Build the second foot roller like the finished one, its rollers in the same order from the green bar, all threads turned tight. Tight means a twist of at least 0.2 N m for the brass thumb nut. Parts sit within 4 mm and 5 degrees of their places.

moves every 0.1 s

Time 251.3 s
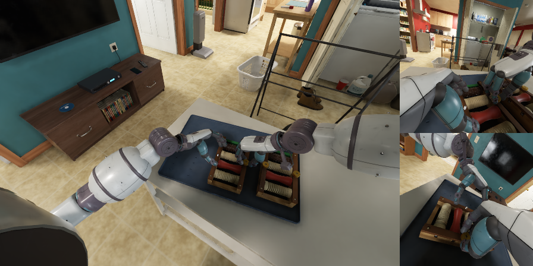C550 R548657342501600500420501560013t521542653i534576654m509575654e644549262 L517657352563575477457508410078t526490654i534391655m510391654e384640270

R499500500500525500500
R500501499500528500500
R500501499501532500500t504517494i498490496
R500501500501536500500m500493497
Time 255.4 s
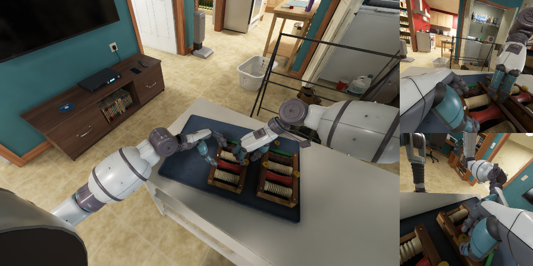C550 R548653342499600501402499479026t521535653i534581654m509581654e639563267 L517657352562575477457508410078t526490654i534391655m510391654e384640270

R498501502500441499500
R498500502499439498500e455497550
R497502501499438498500
R498502501500438497500e453486545
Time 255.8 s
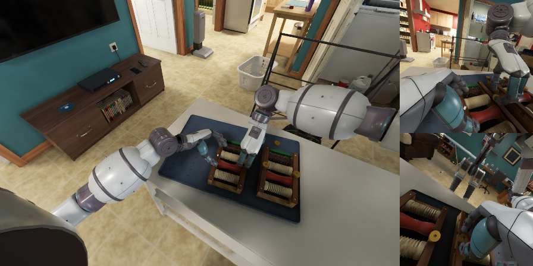C550 R547653343497600501453500412026t521535653i534581654m509581654e623564285 L517657351563575477457508410078t526490654i534391655m510391654e384640269

R498506499500442497500e457482538
R499506500500453497500e466484528
R500507499499467497500e478493518
R501505500500483498500e489497509
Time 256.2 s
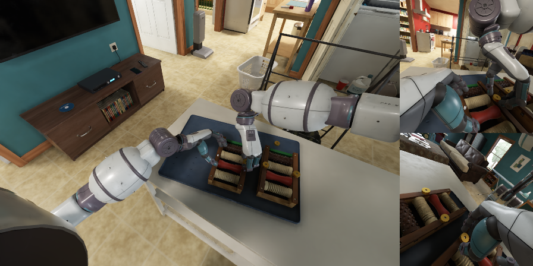C550 R546656342499600500511500401026t521535653i534581654m509581654e610559296 L518657351563574477457508410078t526490654i534391655m510391654e385640269

R502502500500494498500
hold
R500501500
hold
